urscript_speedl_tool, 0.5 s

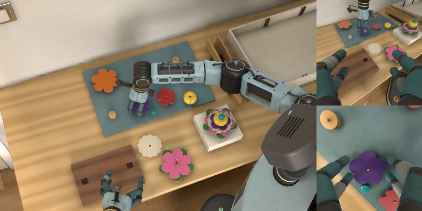R -40 1437 755, -8 100 2, 26 0 97, 64, tips 19 -41 131, 19 39 131, -19 40 131, -19 -40 131. L -70 1266 393, 18 50 85, 98 0 -21, 81, tips 19 49 131, 19 -49 131, -19 -49 131, -19 49 131. Base. Camera 1476, 2 89 46, 100 -3 0

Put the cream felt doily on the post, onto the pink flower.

speedl(in_tool([-0.001, -0.007, -0.039, 0.00, 0.00, 0.00]), a=5) # right
rq_move(59) # right
set_thumb([0.000, -0.016, 0.000]) # right
set_index([0.000, 0.016, 0.000]) # right
set_middle([0.000, 0.016, 0.000]) # right
set_ring([0.000, -0.017, 0.000]) # right
speedl(in_tool([0.000, 0.000, 0.000, 0.00, 0.00, 0.00]), a=5) # left
rq_move(69) # left
set_thumb([0.000, 0.000, 0.000]) # left
set_index([0.000, 0.000, 0.000]) # left
set_middle([0.000, 0.000, 0.000]) # left
set_ring([0.000, 0.000, 0.000]) # left
set_base([0.000, 0.000, 0.000])
